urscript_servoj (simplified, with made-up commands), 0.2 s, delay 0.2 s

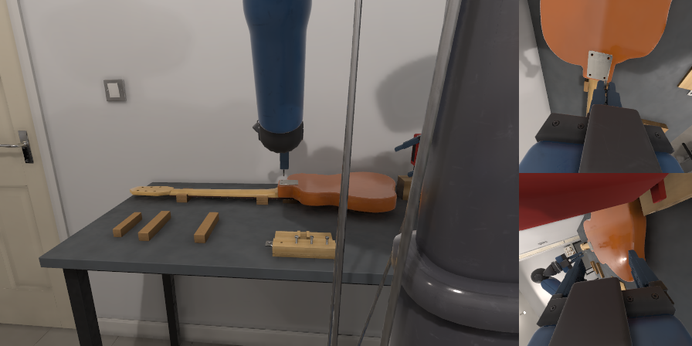R joints 17 19 75 60 -89 5, 597 -173 154, 30 81 -50, -18 -47 -87, 81. L joints 0 25 83 0 -103 -90, 600 213 140, 9 0 -100, -100 1 -9, 8. Torso joints 800. Base. Camera -389 195 391, 96 10 -27, 10 -100 -2
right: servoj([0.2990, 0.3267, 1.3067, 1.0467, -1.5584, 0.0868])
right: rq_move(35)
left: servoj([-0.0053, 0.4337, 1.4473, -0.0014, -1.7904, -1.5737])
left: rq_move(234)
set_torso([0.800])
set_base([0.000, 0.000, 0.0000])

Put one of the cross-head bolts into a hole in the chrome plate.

right: servoj([0.2993, 0.3252, 1.3096, 1.0474, -1.5598, 0.0874])
left: servoj([0.0013, 0.6276, 1.1028, 0.0019, -1.7288, -1.5799])
left: rq_move(255)
set_base([0.000, 0.000, 0.0002])
